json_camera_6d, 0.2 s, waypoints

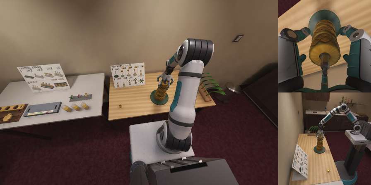R 258 -93 959, 0 55 83, -30 -80 53, 119, tips 0 -67 147, 65 -21 147, 40 55 147, -39 54 146, -63 -20 146. Base. Camera 1786, 0 -55 -83
{"arm": {"position": [0.258, -0.093, 0.959], "rotation": [-0.954, 0.247, -0.168, -0.299, -0.797, 0.525], "gripper": 0.119, "thumb": [0.000, -0.067, 0.147], "index": [0.065, -0.021, 0.147], "middle": [0.040, 0.055, 0.147], "ring": [-0.039, 0.054, 0.146], "little": [-0.063, -0.020, 0.146]}, "base": [0.000, 0.000, 0.000]}

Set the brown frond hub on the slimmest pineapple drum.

{"arm": {"position": [0.259, -0.098, 0.952], "rotation": [-0.954, 0.247, -0.168, -0.299, -0.797, 0.525], "gripper": 0.120, "thumb": [0.000, -0.068, 0.147], "index": [0.064, -0.021, 0.147], "middle": [0.040, 0.055, 0.147], "ring": [-0.040, 0.055, 0.146], "little": [-0.064, -0.021, 0.146]}, "base": [0.000, 0.000, 0.000]}
